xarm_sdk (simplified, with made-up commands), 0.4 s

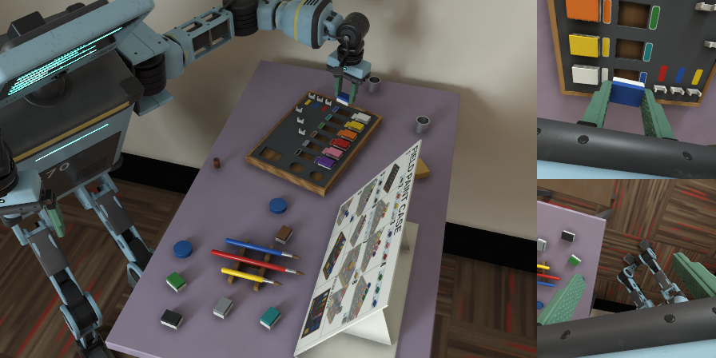R 404 -201 325, 0 0 -100, -52 -85 0, 110. L 317 722 82, -1 0 -100, -99 -15 1, 37. Base. Camera 1124 -297 1060, -52 47 -71, 68 74 -1
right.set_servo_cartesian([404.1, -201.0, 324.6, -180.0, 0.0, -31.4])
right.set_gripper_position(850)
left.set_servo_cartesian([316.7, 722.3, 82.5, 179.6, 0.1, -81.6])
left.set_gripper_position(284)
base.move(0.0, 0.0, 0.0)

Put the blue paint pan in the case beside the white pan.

right.set_servo_cartesian([404.4, -200.6, 324.7, -180.0, 0.0, -31.4])
left.set_servo_cartesian([316.2, 721.6, 56.5, 179.6, -0.2, -75.2])
left.set_gripper_position(0)
